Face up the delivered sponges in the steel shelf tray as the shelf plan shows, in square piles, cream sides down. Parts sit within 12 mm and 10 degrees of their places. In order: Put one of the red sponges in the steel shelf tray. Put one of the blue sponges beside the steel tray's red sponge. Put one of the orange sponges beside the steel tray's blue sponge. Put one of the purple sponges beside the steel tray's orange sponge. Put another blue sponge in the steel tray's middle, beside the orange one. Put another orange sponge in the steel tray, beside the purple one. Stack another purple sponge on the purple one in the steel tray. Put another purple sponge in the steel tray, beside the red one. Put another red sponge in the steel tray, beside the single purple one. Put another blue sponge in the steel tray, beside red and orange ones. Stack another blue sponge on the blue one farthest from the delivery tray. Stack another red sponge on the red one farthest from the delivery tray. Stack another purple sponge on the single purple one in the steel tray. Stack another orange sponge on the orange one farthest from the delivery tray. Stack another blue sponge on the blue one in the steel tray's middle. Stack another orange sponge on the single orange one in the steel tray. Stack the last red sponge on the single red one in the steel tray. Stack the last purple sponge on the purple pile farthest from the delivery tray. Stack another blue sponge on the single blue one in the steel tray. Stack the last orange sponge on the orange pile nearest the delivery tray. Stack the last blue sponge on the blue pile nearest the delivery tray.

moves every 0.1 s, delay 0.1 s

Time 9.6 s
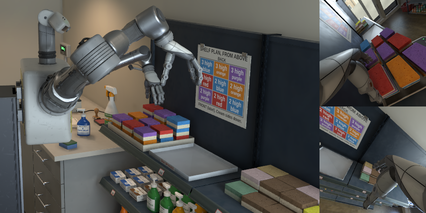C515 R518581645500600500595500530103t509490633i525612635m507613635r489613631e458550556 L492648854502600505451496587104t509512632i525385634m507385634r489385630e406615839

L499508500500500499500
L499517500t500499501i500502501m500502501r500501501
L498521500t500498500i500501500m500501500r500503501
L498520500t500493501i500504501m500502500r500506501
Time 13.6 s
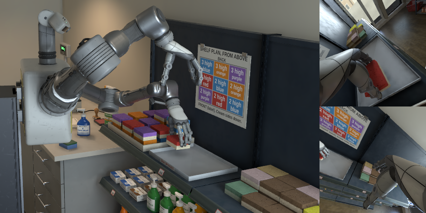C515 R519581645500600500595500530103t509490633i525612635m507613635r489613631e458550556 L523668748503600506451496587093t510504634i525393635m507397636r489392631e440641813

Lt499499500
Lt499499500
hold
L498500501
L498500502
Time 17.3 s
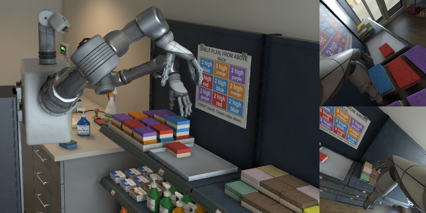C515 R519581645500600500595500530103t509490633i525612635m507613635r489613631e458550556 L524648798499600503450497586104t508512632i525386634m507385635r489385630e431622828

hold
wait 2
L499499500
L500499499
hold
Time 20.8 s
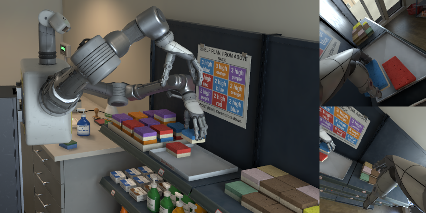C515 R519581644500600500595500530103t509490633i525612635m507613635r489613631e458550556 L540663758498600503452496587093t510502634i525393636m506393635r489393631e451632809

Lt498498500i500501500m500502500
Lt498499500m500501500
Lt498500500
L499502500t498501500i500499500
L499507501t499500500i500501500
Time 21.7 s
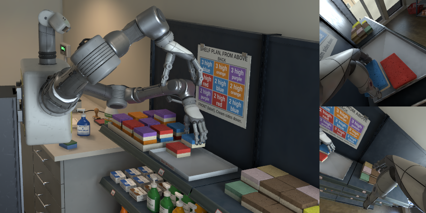C515 R519581644500600500595500530103t509490633i525612635m507613635r489613631e458550556 L540669758498600503452496587093t510504634i525394636m506394635r489394631e450635808

L497515503
L498509503t500501500
Li500499500m500499500r500499500
L498501501t500501500
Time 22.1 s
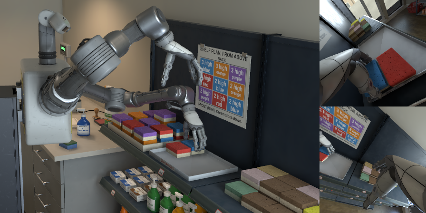C515 R519581644500600500595500530103t509490633i525612635m507613635r489613631e458550556 L540676759498600503452496587093t510504634i525394636m506394635r489394631e449639807

Lt500501500i500498500m500498500r500498500
Lt500501500m500498500r500498500
L498497500t499505499i500496499m500495500r500494500
L498493500t499507498i500494498m500493499r500493499
L499483500r500494499
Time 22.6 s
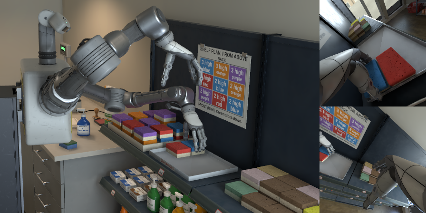C515 R519581644500600500595500530103t509490633i525612635m507613635r489613631e458550556 L539676759498600503452496587102t509509633i525390635m507390635r489389632e449639807

L499470501t500502499
L496460504i500499500
L492457509
L484463518499501500500
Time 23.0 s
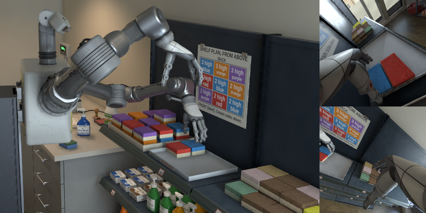C515 R519581644500600500595500530103t509490633i525612635m507613635r489613631e458550556 L539664760499600503452497587104t509512632i525385634m507386634r489385631e450634809

L474474531
L467485541
L464491545
L463495546
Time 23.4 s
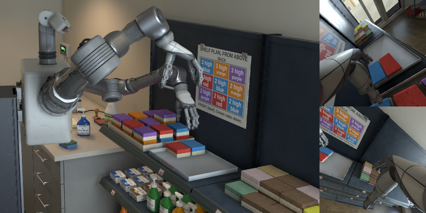C515 R519581644500600500595500530103t509490633i525612635m507613635r489613631e458550556 L529654772499600503452497588104t509512632i525386634m507386634r489385631e442629818

L463496545499501500500
L463496544
L464496544
L464495545
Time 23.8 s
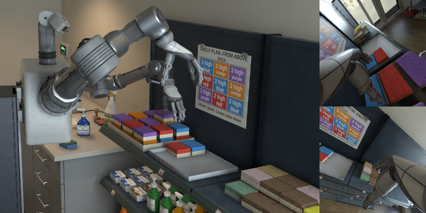C515 R519581645500600500595500530103t509490633i525612635m507613635r489613631e458550556 L515652791500600502453499588104t509512632i525386634m507386634r489385631e426628829

L463495545
L463495545
L463496544
L464496544499501501500
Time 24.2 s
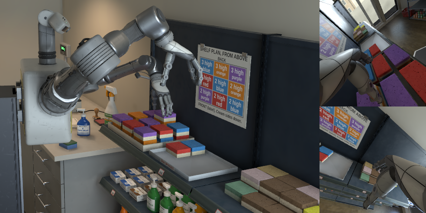C515 R519581645500600500595500530103t509490633i525612635m507613635r489613631e458550556 L501650809500600502453499588104t509512632i525386634m507386634r489385631e410624836

L464496544
L464495544
L463495544500500500500
L464497543
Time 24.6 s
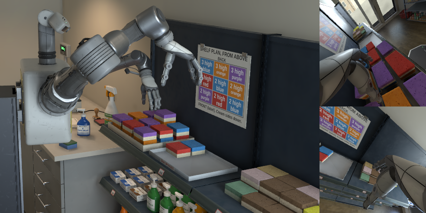C515 R519581645500600500595500530103t509490633i525612635m507613635r489613631e458550556 L487648827500600500454500589104t509512632i525386634m507386634r489385631e396619840

L466502542
L472511534
L481522522
L490525512
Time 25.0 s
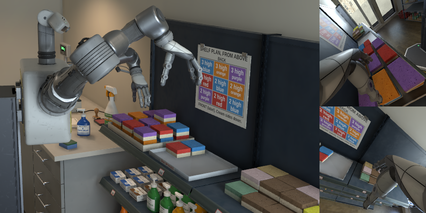C515 R518581645500600500595500530103t509490633i525612635m507613635r489613631e458550556 L476650842501600500454501589104t509512632i525386634m507386634r489385631e386615841

L496520504
L498511500
L499504498
hold
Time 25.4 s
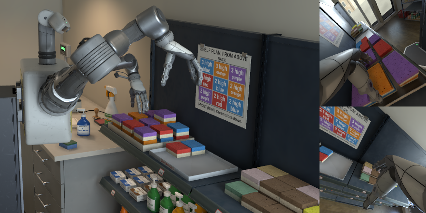C515 R519581645500600500595500530103t509490633i525612635m507613635r489613631e458550557 L473658845500600500454500589104t509512632i525386634m507386634r489385631e384619841

hold
hold
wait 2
L500499498
hold
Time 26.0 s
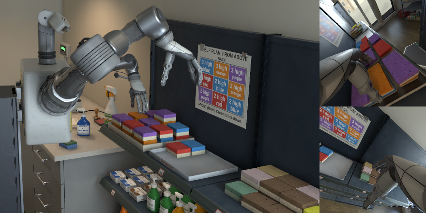C515 R519581645500600500595500530103t509490633i525612635m507613635r489613631e458550556 L473658845500600500454500589104t509512632i525386634m507386634r489385631e384619841

hold
hold
L499508499
L499517499t500499501i500502501m500501501r500503501
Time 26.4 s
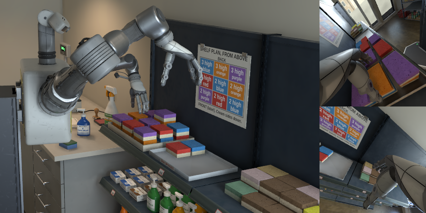C515 R518581645500600500595500530103t509490633i525612635m507613635r489613631e458550556 L474658845500600500454500589104t509512632i525386634m507386634r489385631e384619841

L499522499i500501500m500501500
L499520499t500494501i500504501m500502500r500506501
L499514499t500497501i500503501m500503501r500502500
L499507499t500499500i500498500m500504501r500504500
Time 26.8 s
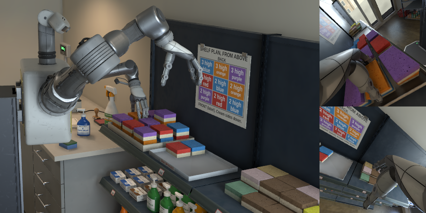C515 R519581645500600500595500530103t509490633i525612635m507613635r489613631e458550556 L474667845500600500454500589104t509510633i525390635m507387634r489389632e384623840

L499504499t500501500
Lt500499500m500501500r500503500
L499501499t500495501i500504501
L499499499t500491502m500501500r500501500
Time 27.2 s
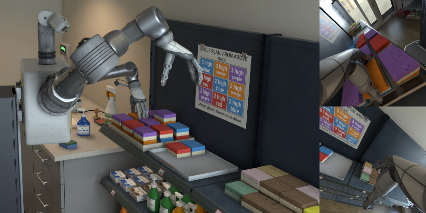C515 R518581645500600500595500530103t509490633i525612635m507613635r489613631e458550556 L474669845500600500454500589104t509511632i525388635m506390635r489392631e384624839

L499492499t500489503i500505502m500504500
L499483499t500491502i500506501m500505500r500502500
L499468499t500492502e502483504
L499457498t500492501m500503500r500503501e502477505
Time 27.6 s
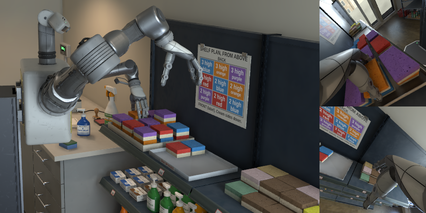C515 R519581645500600500595500530103t509490633i525612635m507613635r489613631e458550556 L474665845500600500454500589100t509508634i525391635m506392635r489392631e384623840

L502452495t499493502r500503501
L506456489t499494501
L516468476t499494501r500502500
L524483464t499493502i500502501r500501500
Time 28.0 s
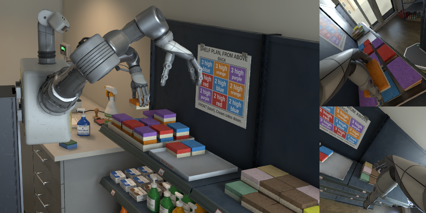C515 R518581645500600500595500530103t509490633i525612635m507613635r489613631e458550556 L475647842500600501454499589099t509508634i525393636m507393635r489393632e385614842

L531495456499499500500t499493502
L533499453t498495501r500502500
L533501452t498495501i500504501
L532502452t498495501
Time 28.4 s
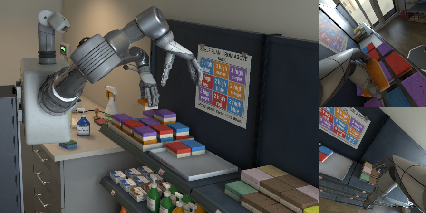C515 R519581645500600500595500530103t509490633i525612635m507613635r489613631e458550556 L488645824499600500453500588097t509506634i525392636m507394635r489394632e395616841

L532502452t498495501r500502500
L533502451t498495500i500502500
L533502451t498496500r500502500
L533502452t498496500r500502500
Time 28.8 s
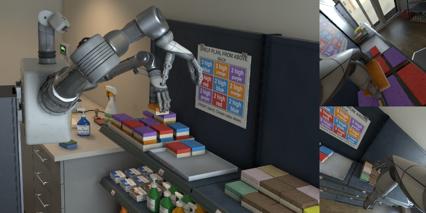C515 R518581645500600500595500530103t509490633i525612635m507613635r489613631e458550556 L500646807499600500453499588095t509505635i525394636m507394635r489395631e409621837

L533502453t497496500i500502500m500502500r500503500
L533502453t497497500r500501500
L533502452500499499500t498498500i500501500m500501500r500501500
L533502452t498499500i500499500
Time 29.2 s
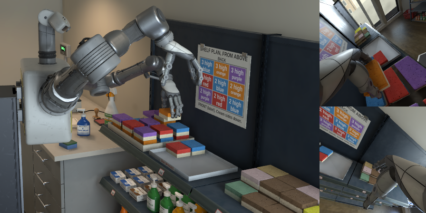C515 R519581645500600500595500530103t509490633i525612635m507613635r489613631e458550556 L515647785499600500453499588091t510503634i525395636m506395635r489396631e425625830

L533503452t498500500
L532503453t499500500m500499500
L532503453m500501500
L533502453m500501500
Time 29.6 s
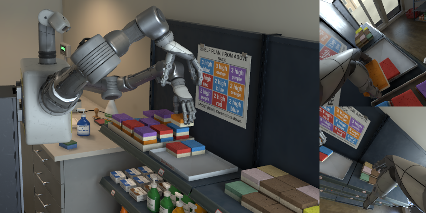C515 R519581644500600500595500530103t509490633i525612635m507613635r489613631e458550556 L529648766499600500452499588093t510504634i525394636m506395635r489396631e441627820

L533502453
L533502453m500499500
L533504453
L531507455
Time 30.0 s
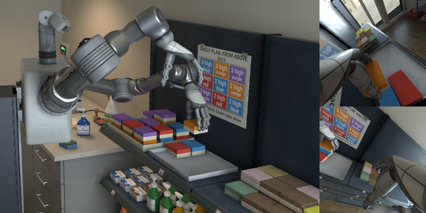C515 R519581644500600500595500530103t509490633i525612635m507613635r489613631e458550556 L543649746499600500452499588093t510504634i525394636m506395635r489396631e457626806

L526516462
L519526472
L510535486t500500499
L503538496
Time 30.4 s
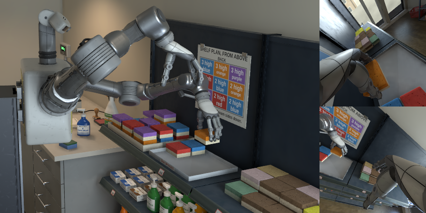C515 R519581644500600500595500530103t509490633i525612635m507613635r489613631e458550556 L552655732499600501453499588093t510504634i525394636m507395635r489396631e467626791

L499531502
L498520501i500499500m500498500r500496500
L498509501t500500501
hold
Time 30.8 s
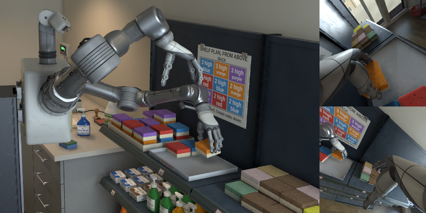C515 R519581645500600500595500530103t509490633i525612635m507613635r489613631e458550556 L554668731500600500452500588095t510504633i525393636m507394635r489394631e465632789

hold
Lt500498500i500503500m500504500
Lt500493500i500505500m500505500r500501500
Lt500491501i500506500m500505500
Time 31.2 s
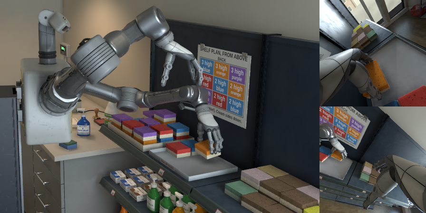C515 R519581644500600500595500530103t509490633i525612635m507613635r489613631e458550556 L554668731500600500452500588096t509506634i525394636m507394635r489392631e465633789

Lt500493501i500503500
L497499502t500495501m500503500r500501500
Lt500497501i500501501
Lm500502500
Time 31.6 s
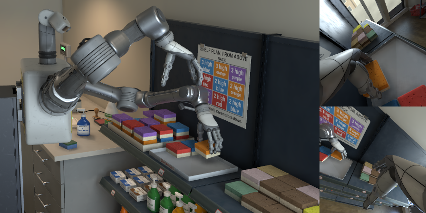C515 R519581644500600500595500530103t509490633i525612635m507613635r489613631e458550556 L553669731500600500452500588092t510504634i525395635m507395635r489393631e465633789

Lt500498500
hold
L499499501499499501500t500499500
L501501502495498506500
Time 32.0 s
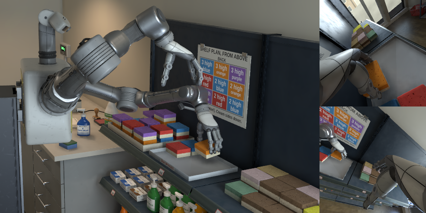C515 R519581644500600500595500530103t509490633i525612635m507613635r489613631e458550556 L553669731500600500452500588092t510504634i525395636m507395635r489394631e465633789

L502506502493497509500
L501516502495498507500m500501500
L500522502t500499500
L499517501m500501500
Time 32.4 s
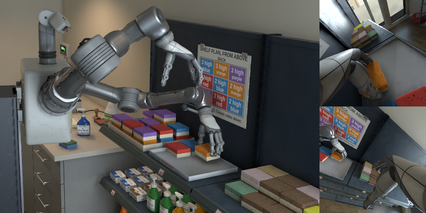C515 R519581644500600500595500530103t509490633i525612635m507613635r489613631e458550556 L554673731490599493450501586093t510504634i525395636m507396635r489394631e466633786

L499507501t500501500i500499500m500499500r500499500
L498501501
Lt500501500i500498500m500498500r500498500
Lt500501500i500498500m500498500r500498500
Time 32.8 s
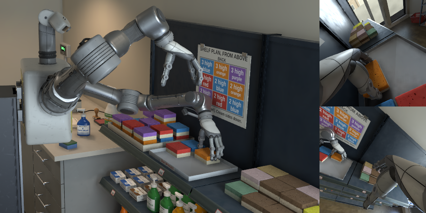C515 R519581644500600500595500530103t509490633i525612635m507613635r489613631e458550556 L554677731490599493450501586095t509506633i525394636m507395635r489393631e466635785

L500498500502500500500t499504500i500496500m500496500r500496500
L500496499507500500500t499508498i500493498m500491499r500493499
L501493498513501499500t499506498i500494497
L502491498515501500500t500502499
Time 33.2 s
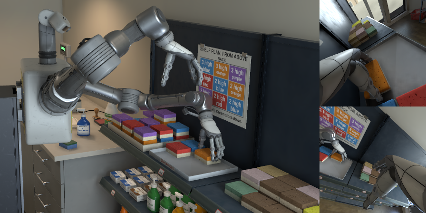C515 R519581644500600500595500530103t509490633i525612635m507613635r489613631e458550556 L555676731490600500450495586104t508512632i525388635m507388635r489387631e467634785

L502491500514501500500i500498499
L498495506
L494498512
L492499515501500500500
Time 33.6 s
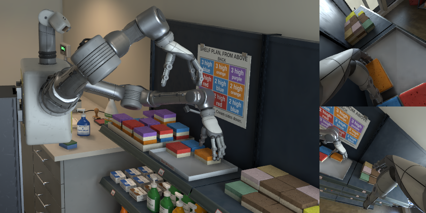C515 R519581644500600500595500530103t509490633i525612635m507613635r489613631e458550556 L555674733491598515451482585104t508512632i525385633m507385634r489385630e470629782

L492499512
L494499508500500500500
L496497503
L498491500
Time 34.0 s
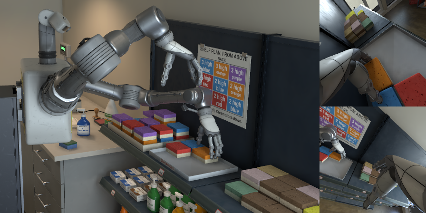C515 R519581645500600500595500530103t509490633i525612635m507613635r489613631e458550556 L553674737491598516451482585104t508512632i525385633m507385634r489385630e468629786

L499482499
L498472502e505483504
L494466508
L488466522499500499500
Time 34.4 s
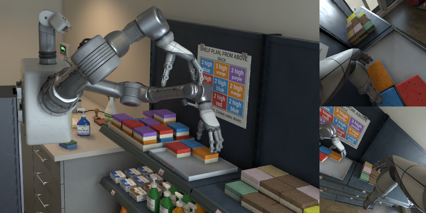C515 R519581644500600500595500530103t509490633i525612635m507613635r489613631e458550556 L553667737491598516451482585104t508512632i525385633m507385634r489385630e469626787

L481473534498500499500
L475483545497500499500
L473490550497500499500
L472494552496500499500
